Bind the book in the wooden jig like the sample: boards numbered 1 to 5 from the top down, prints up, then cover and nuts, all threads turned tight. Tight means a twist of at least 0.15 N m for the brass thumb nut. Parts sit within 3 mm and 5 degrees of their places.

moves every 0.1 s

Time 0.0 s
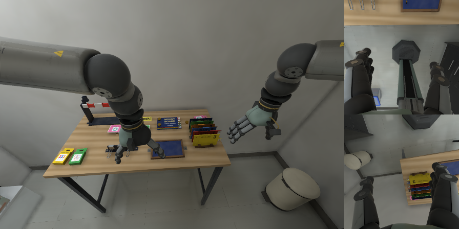C540 R579603336500600499400500504126t500425645i523574647m500574647r477574647e618511275 L472602317500600500600500497126t500576645i523426647m500426647r477426647e402512302 E501540

R499499499 L499499499
B503500502
B510500507
B521500515
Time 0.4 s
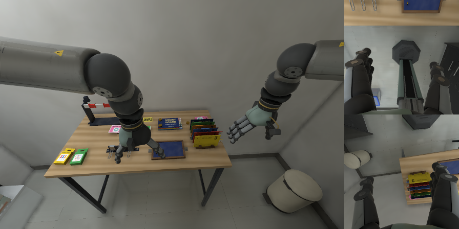C540 R579603337500600500400500504126t500425645i523574647m500574647r477574647e617511277 L471602317500600500600500497126t500576645i523426647m500426647r477426647e402512304 E501540

L499501502 B531500522
B539501527
B545501531
B550501535
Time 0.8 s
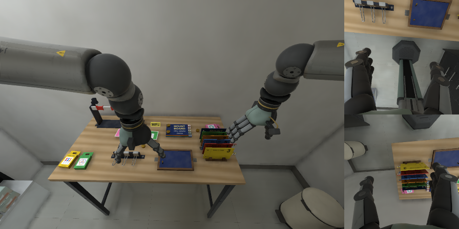C540 R579603337500600499400500504126t500425645i523574647m500574647r477574647e617511272 L472602317500600499600500497126t500576645i523426647m500426647r477426647e403512301 E501540

B551502536
R499498497 B550502536
B547501534
B543501531
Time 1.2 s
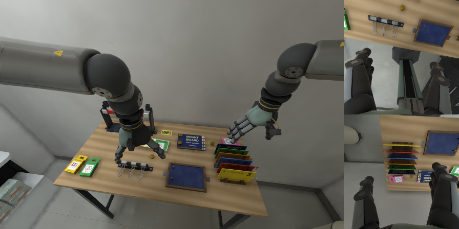C540 R579603336500600499400500504126t500425645i523574647m500574647r477574647e618511271 L472602316500600499600500497126t500576645i523426647m500426647r477426647e403512300 E501540

B537501526
B528501520
B518500513
B508500506
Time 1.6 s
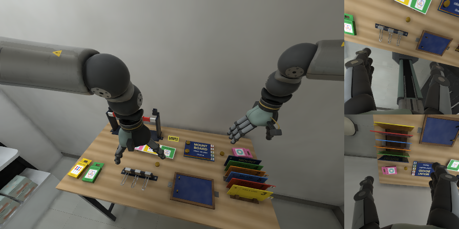C540 R579603335500600499400500504126t500425645i523574647m500574647r477574647e618510273 L472602316500600499600500497126t500576645i523426647m500426647r477426647e402512300 E501540

hold
hold
hold
hold
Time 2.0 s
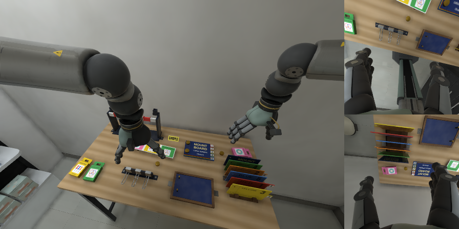C540 R579602336500600500400500504126t500425645i523574647m500574647r477574647e618511276 L472602317500600500600500497126t500576645i523426647m500426647r477426647e402512303 E501540

hold
hold
hold
hold
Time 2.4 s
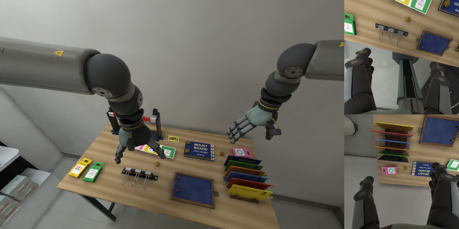C540 R579603336500600499400500504126t500425645i523574647m500574647r477574647e618511275 L472602317500600500600500497126t500576645i523426647m500426647r477426647e402512302 E501540

E495504
E474517
E446535
E423550
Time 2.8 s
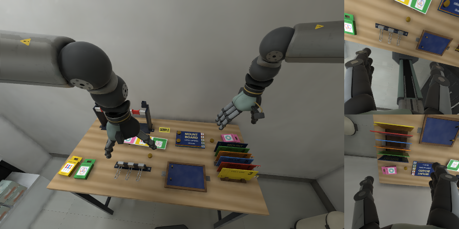C545 R564601347500600499400500491126t500425645i523574647m500574647r477574647e610509292 L460600313500600500599500510126t500576645i523426647m500426647r477426647e393510289 E493545

E420553
E438541
hold
hold
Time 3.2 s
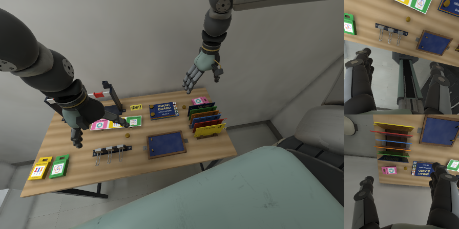C555 R533598362500600499406500466126t500425645i523574647m500574647r477574647e592506320 L441597303500600500594500535126t500576645i523426647m500426647r477426647e382507263 E479555

hold
hold
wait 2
L500500499
R502501498500497500500t500503500i500496500m500496500r500496500 L503500500501500499500t500496500i500504500m500504500r500504500
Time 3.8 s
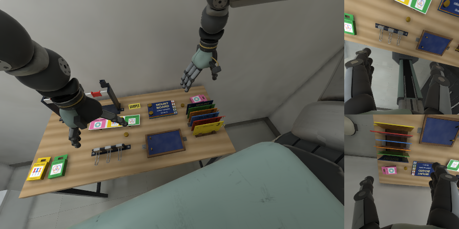C555 R532598362500600499407500464126t500425645i523573647m500573647r477573647e591506321 L440597303501600500593500536126t500576645i523426647m500426647r477426647e382507262 E478555

R504503496500493500500t500507500i500493500m500493500r500493500 L507501502501499498500t500498501i500501501m500501501r500501501e503497501
R506505495499488500500t500510500i500491500m500491500r500491500 L512502504502499497500t500493502i500503501m500503501r500503501
R509507494499485501500t500510500i500490500m500490500r500490500 L516502506502499495500t500498500i500502500m500502500r500502500
R510508493499484501500t500509500i500490500m500490500r500490500 L520504507503499494500t500498501i500501500m500501500r500501500
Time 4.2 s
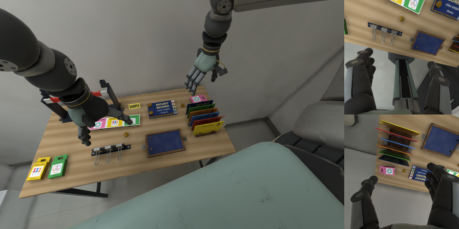C555 R535601360500600498415499448108t500436646i523561647m500561647r477561647e593507321 L446598305506600502592493538123t500570646i523430647m500430647r477430647e383507263 E478555

R510508493499483500500t500507499i500489499m500489499r500489499 L523504508504499494500t500494502i500503501m500503501r500503501
R510508493499483500500t500506499i500489499m500489499r500489499 L524504509504499493500t500500499i500501499m500501499r500501499
R509508493499483501500t500506500i500489500m500489500r500489500 L523505509503498493500t500499500i500501500m500501500r500501500
R509508493500483501500t500507499i500490500m500490500r500490500 L523504509503498493500t500494501i500503501m500503501r500503501
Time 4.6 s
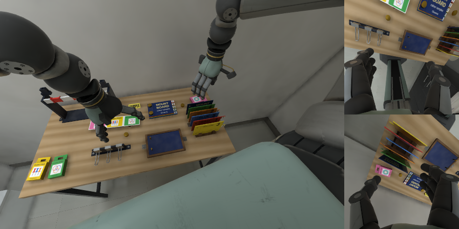C555 R539605357499600496432497427088t500443645i523548646m500548646r477548646e597509319 L457601310516598507590483539120t500569646i523431647m500431647r477431647e384511268 E478555

R510508493500483501500t500508499i500489500m500489500r500489500 L524504509504498493500t500502499i500499500m500499500r500499500e502508509
R510508492499483500500t500509500i500489500m500489500r500489500 L524504509504499493500t500498500i500502500m500502500r500502500e503507509
R509508492499483500500t500510500i500488500m500488500r500488500 L524505509504499493500t500504498i500498499m500498499r500498499e501508509
R509508493499483500500t500510500i500488500m500488500r500488500 L523505509504498492500t500499500i500499500m500499500r500499500
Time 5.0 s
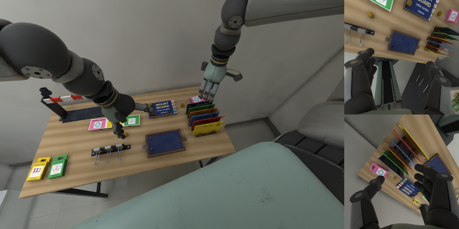C555 R543609355500600495453495412064t500453645i523535646m500535646r477535646e600510318 L468603314526596513587471540119t500568646i523432647m500432647r477432647e386514272 E478555

R509508493499483501500t500510500i500488500m500488500r500488500 L523505508504498492500t500503499i500498499m500498499r500498499
R509507493499483501500t500510500i500488500m500488500r500488500e507507499 L523504508504499493500
R509507493499483500500t500510500i500488500m500488500r500488500e506507500 L524504509504499493500i500500499m500500499r500500499
R508507493500485500500t500511500i500489500m500489500r500489500e505504499 L524504509503498493500
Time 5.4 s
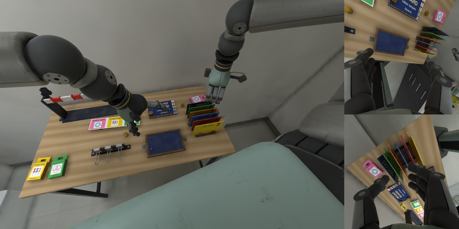C555 R547613352500600493477494403039t500464645i523521647m500521647r477521647e603513317 L479605319536592519582460540121t500570646i523431647m500431647r477431647e387520277 E478555

R507507494500487500500t500512500i500495500m500495500r500495500 L523504509503498493500
R506506494499488500500t500512500i500496500m500496500r500496500 L523504508504498493500
R506505495499489500500t500512500 L523504508504498493500
R506505495500489500500t500509500i500499500m500499500r500499500 L522504509504499493500
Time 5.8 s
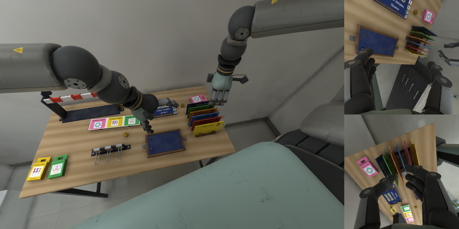C555 R550616350501600492495492400021t500477645i523516647m500516647r477516647e605514316 L489607323544586524577450540121t500570646i523431646m500431646r477431646e390525282 E478555

R506507495500489501500t500503499i500497499m500497499r500497499 L523505509504499493500
R505508495499489501500t500501500i500499500m500499500r500499500 L524505509504498493500
R505510495499489500500t500503500 L524504509504498493500
R505513495500490500500t500503499 L522504509504498493500
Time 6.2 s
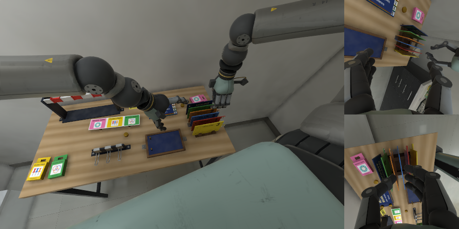C555 R553621348501600492512491401017t500480645i523515647m500515647r477515647e606516315 L500609328552580530570440539122t500570646i523431646m500431646r477431646e394532287 E478555

R504515495500492500500t500508498i500496499m500496499r500496499 L522504508504499493500e508514509
R503517497500495500500t500502500i500501500m500501500r500501500 L519503506503499494500
R501517498t500502500i500499500m500499500r500499500 L515502505503499495500
R499514498t500499501i500502500m500502500r500502500 L511502504502499496500
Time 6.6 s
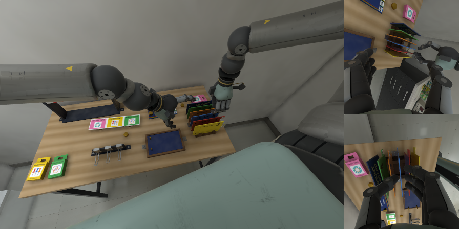C555 R554628347501600491519491402012t500484644i523514646m500514646r477514646e606519317 L508611332558574534564433537122t500570646i523431646m500431646r477431646e397537290 E478555

R499510499i500501500m500501500r500501500 L507501502501499497500
L503500500
hold
R499499498
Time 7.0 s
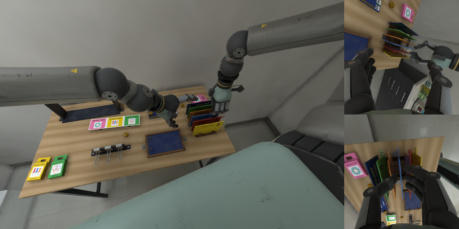C555 R554630348501600492518491402014t500483645i523515646m500515646r477515646e606520318 L510611332559573535563432537122t500570646i523431646m500431646r477431646e398539291 E478555

hold
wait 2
L499499498
R499498498 L499498497
hold
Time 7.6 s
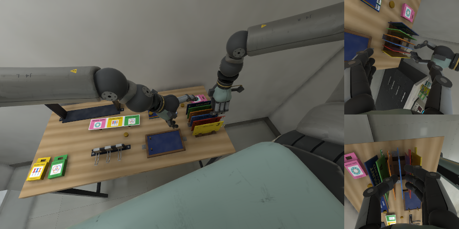C555 R554630347501600491518491402014t500483645i523515646m500515646r477515646e606520318 L510611332559573535563432537122t500570646i523431646m500431646r477431646e398539291 E478555

hold
hold
R499508499t500503500i500497500m500497500r500497500
R499516500t500501500i500500501m500500501r500500501
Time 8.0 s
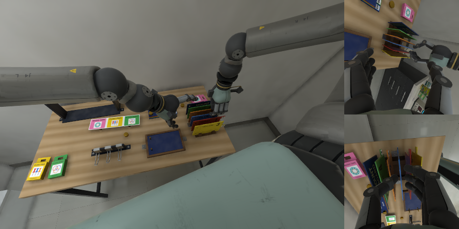C555 R553633348502600491518491402012t500484645i523514646m500514646r477514646e605520319 L510611332559573535563432537122t500570646i523431646m500431646r477431646e397539291 E478555

R499519500t500505498i500498499m500498499r500498499
R499518500t500502500i500498500m500498500r500498500
R500514499t500502500
R500509498t500505498i500497499m500497499r500497499e498508505
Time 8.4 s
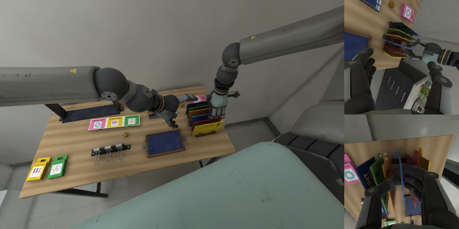C555 R553640348502600491518491402007t500487644i523512646m500512646r477512646e603523322 L510611332559573535563432537122t500570646i523431646m500431646r477431646e398539291 E478555

R499504498t500501501i500499500m500499500r500499500
Rt500501500i500499500m500499500r500499500
Rt500505498i500497499m500497499r500497499
Rt500509496i500495498m500495498r500495498
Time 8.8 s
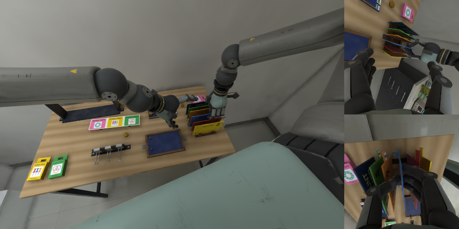C555 R553641348501600492518491402000t500491643i523509645m500509645r477509645e603524323 L510611332559573535563432537122t500570646i523431646m500431646r477431646e398539291 E478555

Rt500496502i500500501m500500501r500500501 L499499499
R500500498t500498501i500501501m500501501r500501501
Rt500503499i500499500m500499500r500499500
R500500497t500508496i500496498m500496498r500496498
R500498497t500509496
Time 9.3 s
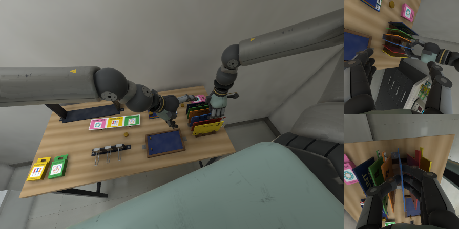C555 R553641348501600492518492402000t500491643i523508646m500508646r477508646e603525323 L510611332559573535563432537122t500570646i523431646m500431646r477431646e398539291 E478555

R500488497i500495498m500496498r500496498
R500477497i500496499
R500465498
R500457498
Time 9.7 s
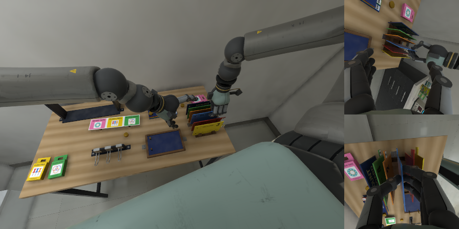C555 R553633347501600492518492402000t500492643i523508646m500508645r477508645e606521319 L510611332559573535563432537122t500570646i523431646m500431646r477431646e397539290 E478555

R499451499
R499451499499501500500
R496461497495505501500
R493474494492510503500
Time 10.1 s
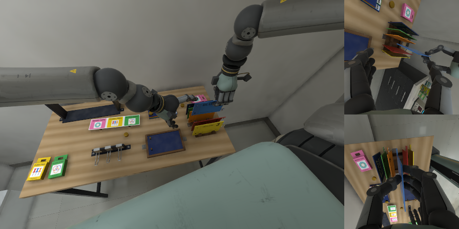C555 R553613347500599489515489402000t500492643i523508646m500508645r477508645e608514313 L510611332559573535563432537122t500570646i523431646m500431646r477431646e397539291 E478555

R491486493490513504500e494493500
R490495492489515505500
R488500490487517506500
R486501488484520507500
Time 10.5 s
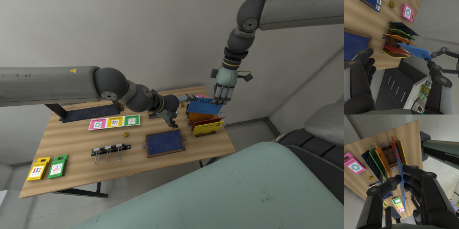C555 R548609343488596474494473404000t500492643i523508646m500508645r477508645e608514313 L510611332559573535563432537122t500570646i523431646m500431646r477431646e398539291 E478555

R485501488483522507500
R485501488484522507500
R486501487484522507500
R486502486484522507500
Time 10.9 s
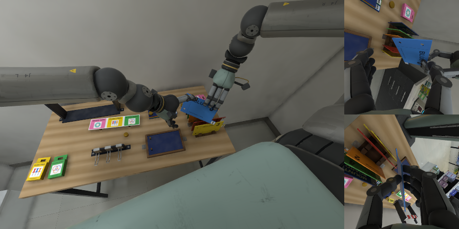C555 R541610338467585459468449420000t500492643i523508646m500508645r477508645e613523312 L510611332559573535563432537122t500570646i523431646m500431646r477431646e397539290 E478555

R485502487484522508500
R486501487484521508500i500495498
R486502487484521507500
R486502487484521507500
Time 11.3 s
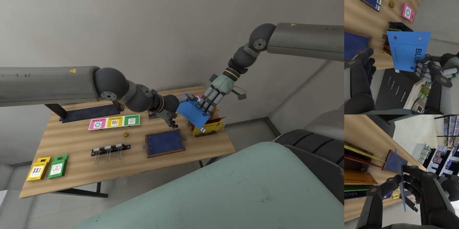C555 R534611333443569455453428449000t500492643i523508646m500508645r477508645e622537307 L510611332559573535563432537122t500570646i523431646m500431646r477431646e397539290 E478555

R488501488487518506500
R491500491490514505500
R495499494494508503500
R498499497
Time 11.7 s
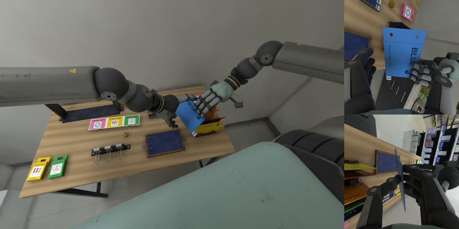C555 R530611330429557458451418471000t500492643i523508646m500508645r477508645e628548300 L509611332559573535563432537122t500570646i523431646m500431646r477431646e397539291 E478555

hold
hold
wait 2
R500499498
R500500498 L500499498
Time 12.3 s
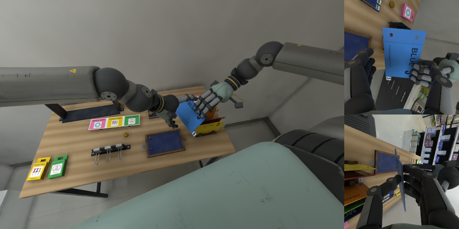C555 R530611330429557458451418471000t500492643i523508646m500508645r477508645e628548300 L509611332559573535563432537122t500570646i523431646m500431646r477431646e397539291 E478555

hold
R500499498
hold
hold
L503505503501500499500t500497499i500504500m500504500r500504500
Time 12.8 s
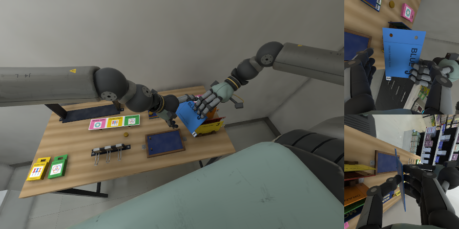C555 R530612330429557458451418471000t500492643i523508646m500508645r477508645e628548300 L510611332559573535563432537122t500570646i523431646m500431646r477431646e397539291 E478555

L506511508502500498500t500496499i500506500m500506500r500506500
Rt500507497i500494497 L506512509t500496499
L506510507501500499500t500497500i500505500m500505500r500505500
L506508504t500497500i500505500m500505500r500505500
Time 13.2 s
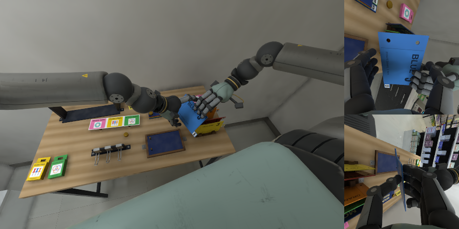C555 R530612330429557458451418471000t500492643i523508645m500508645r477508645e628548300 L513616336560571536561430536110t500566645i523438647m500438647r477438647e400544292 E478555

L504505501t500497500i500505500m500505500r500505500
L502501500t500497500i500505500m500505500r500505500
Lt500496500i500505500m500505500r500505500
Lt500496500i500506500m500506500r500505500
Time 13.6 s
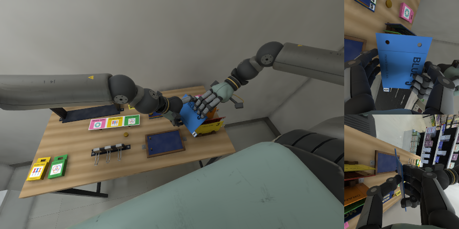C555 R530611330429557458451418471000t500492643i523508645m500508645r477509645e628548300 L514618337560571536561430536101t500562645i523443646m500443646r477443646e401546293 E478555

Lt500496500i500501500m500501500r500501500
Lt500496500
Lt500498501i500503501m500503501r500503501
Lt500496501i500506501m500506501r500506501
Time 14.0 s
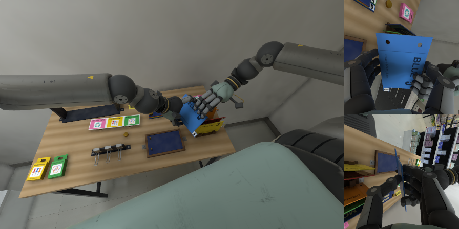C555 R530611330429557458451418471000t500492643i523508645m500508645r477509645e628548300 L514618337560571536561430536098t500559645i523444646m500444646r477444646e401545293 E478555

Lt500492501i500508501m500508501r500508501
Rt500505498i500496498m500497499r500496499
Rt500502500i500499500m500499500r500499500 Li500506500m500506500r500506500
R501498500t500499500i500501500m500501500r500501500
R507493504501499500500
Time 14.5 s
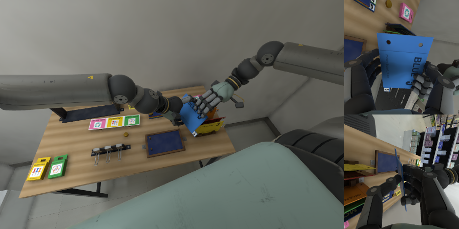C555 R531611330429557458451418471001t500491643i523509646m500509646r477510646e628548299 L514617337561571536561429536096t500560645i523446647m500446647r477446647e401545293 E478555

R513489508502498499500t500499500i500501500m500501500r500501500 L498500498
R514493512505493497500t500499500i500501500m500501500 L491506493499499501500
R511499514509487496500t500498500i500503500m500502500r500502500 L485511489497496501500
R508505516513483494500t500496501i500504500m500503500r500503500e475464528 L483513489493490502500
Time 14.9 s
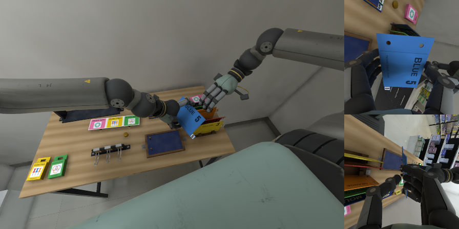C555 R536609335436563456452422460003t500490643i523510646m500511646r477511646e624541304 L510620334559572536561431539096t500560645i523447646m500447646r477446646e398546292 E478555

R507508517516480493500t500495501i500504500m500504500 L485514489490484504500
R508509517516479493500i500503501m500503501r500502501 L488514488487480506500e518490509
R509509517517478493500t500496501i500502501 L488515487485478507500e523489511
R509510517517478492500 L487516487484477507500e524494511
